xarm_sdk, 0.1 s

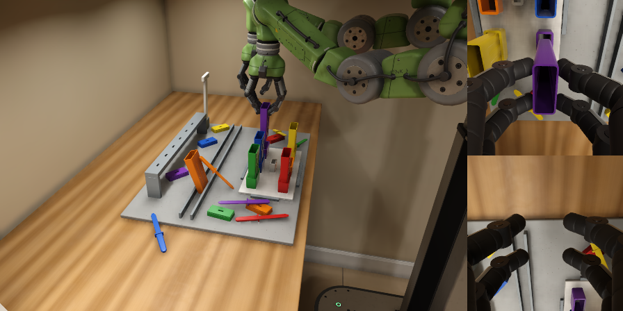R 508 -304 139, 0 0 -100, -100 0 0, 32, tips 18 -24 147, 18 24 146, -18 24 147, -18 -24 147. L 440 -81 163, 0 0 -100, 100 -1 0, 15, tips 18 15 146, 18 -16 146, -18 -16 146, -18 15 146. Base. Camera 297 865 549, 21 -85 -49, -97 -24 0
right.set_servo_cartesian([508.0, -303.7, 139.1, 179.9, 0.2, -90.0])
right.set_gripper_position(216)
right.move_thumb(18.4, -24.2, 146.7)
right.move_index(18.4, 23.9, 146.5)
right.move_middle(-18.4, 24.5, 146.6)
right.move_ring(-18.4, -24.4, 146.6)
left.set_servo_cartesian([440.3, -81.3, 163.2, 179.9, -0.2, 89.5])
left.set_gripper_position(100)
left.move_thumb(18.4, 15.2, 145.9)
left.move_index(18.4, -15.7, 146.2)
left.move_middle(-18.4, -15.7, 145.9)
left.move_ring(-18.4, 15.1, 145.9)
base.move(0.0, 0.0, 0.0)

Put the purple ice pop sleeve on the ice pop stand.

right.set_servo_cartesian([508.3, -303.9, 139.2, 179.9, 0.1, -90.0])
right.set_gripper_position(219)
right.move_thumb(18.4, -24.1, 146.8)
right.move_index(18.4, 24.2, 146.5)
right.move_middle(-18.4, 24.1, 146.9)
right.move_ring(-18.4, -23.9, 146.9)
left.set_servo_cartesian([439.7, -81.6, 156.4, 180.0, -0.2, 89.5])
left.set_gripper_position(0)
left.move_thumb(18.4, 0.4, 139.5)
left.move_index(18.4, 6.3, 136.7)
left.move_middle(-18.4, 5.2, 136.5)
left.move_ring(-18.4, -6.6, 136.5)
base.move(0.2, -0.1, 0.0)
